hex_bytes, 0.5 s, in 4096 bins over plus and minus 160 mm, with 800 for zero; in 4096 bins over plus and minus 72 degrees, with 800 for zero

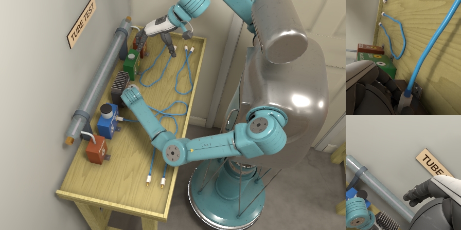R -19 692 751, 0 100 0, -98 0 21, 96, tips 15 -12 123, 21 106 124, 4 106 125. L -160 1076 843, -51 84 17, -33 0 -94, 3, tips 20 -34 106, 18 -58 108, 7 -45 63. Base. Camera 1108, 4 81 58, 100 -5 0

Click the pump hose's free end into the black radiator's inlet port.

8008008008008008000008008008008008008008008008008287E9809800800800FFF800800800800800800800800800800800800
